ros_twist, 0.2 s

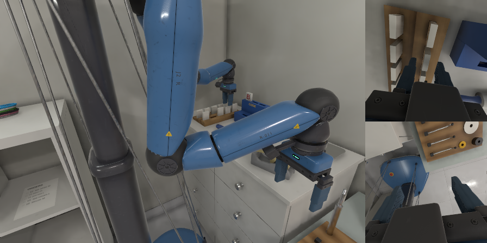R 305 -290 132, 0 0 -100, 0 -100 0, 94. L 557 428 97, 0 0 -100, 12 -99 0, 38. Base. Camera -62 -545 512, 28 86 -42, 94 -34 -7

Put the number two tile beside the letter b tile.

right_twist: {linear: {x: 0.000, y: 0.000, z: 0.000}, angular: {x: 0.00, y: 0.00, z: 0.00}}
right_gripper: {position: 0.094}
left_twist: {linear: {x: 0.000, y: 0.000, z: -0.049}, angular: {x: 0.00, y: 0.00, z: 0.00}}
left_gripper: {position: 0.038}
cmd_vel: {linear: {x: 0.000, y: 0.000}, angular: {z: 0.00}}
